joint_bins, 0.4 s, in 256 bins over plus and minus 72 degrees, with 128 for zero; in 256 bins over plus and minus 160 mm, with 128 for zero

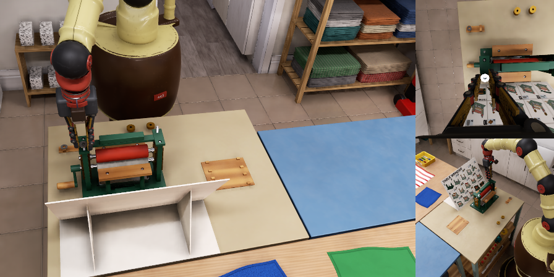R joints 43 30 20 69 -3 67 -19, 507 -464 215, -12 5 -99, 40 92 0, 20. Torso joints 288. Base. Camera 1307 -782 1017, -53 51 -68, 62 78 11

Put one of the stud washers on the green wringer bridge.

128 129 129 128 128 127 128 24 128 128 128 128
